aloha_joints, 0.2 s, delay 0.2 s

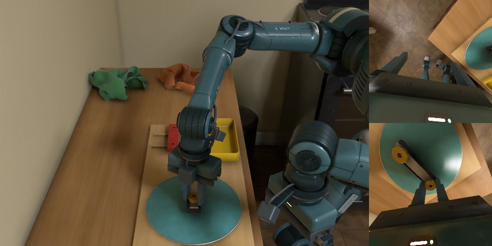R joints 100 15 -114 67 -73 74 12, 564 -92 87, 1 0 -100, -58 82 -1, 25. L joints 98 36 -89 86 -84 97 -129, 514 174 193, 0 0 -100, 0 -100 0, 110. Torso joints 350. Base. Camera 874 495 752, -36 -74 -57, -90 44 -1
[1.717, 0.621, -1.546, 1.503, -1.459, 1.688, -2.251, 1.00, 1.745, 0.266, -1.990, 1.167, -1.266, 1.298, 0.210, 0.23, 0.350, 0.000, 0.000, 0.000]

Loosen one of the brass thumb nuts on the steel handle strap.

[1.717, 0.621, -1.546, 1.502, -1.458, 1.689, -2.251, 1.00, 1.707, 0.281, -1.916, 1.172, -1.337, 1.340, -0.761, 0.18, 0.349, 0.000, 0.000, 0.000]
